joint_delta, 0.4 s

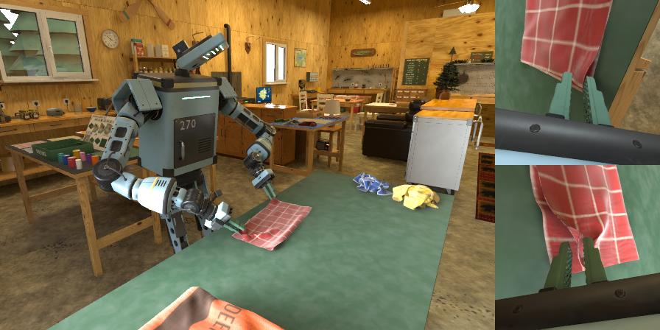R joints 37 46 -56 90 72 -25 -89, 501 -194 828, 53 59 -61, 71 8 70, 16. L joints 48 42 -85 112 -1 -60 1, 434 144 828, 71 -16 -69, -71 -7 -70, 16. Torso joints 517. Base. Camera 1130 -949 1374, -59 76 -29, 79 61 -2

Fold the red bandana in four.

R485510506525460498542500 L490501499517492478504500 B500500500
